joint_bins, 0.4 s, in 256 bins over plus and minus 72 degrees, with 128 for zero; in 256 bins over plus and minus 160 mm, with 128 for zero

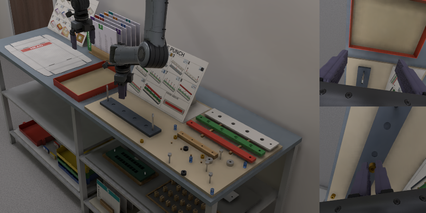R joints -21 22 -75 100 39 -68 95, 26 -34 125, -1 2 -100, 83 55 0, 14. L joints -44 78 -43 139 -4 -57 -5, 40 291 266, 0 0 -100, 100 0 0, 94. Torso joints 735. Base. Camera -1023 -1422 1145, 58 62 -53, 74 -67 2

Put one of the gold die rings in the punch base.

126 104 141 98 109 141 132 0 128 128 128 128 128 128 128 255 128 128 128 128
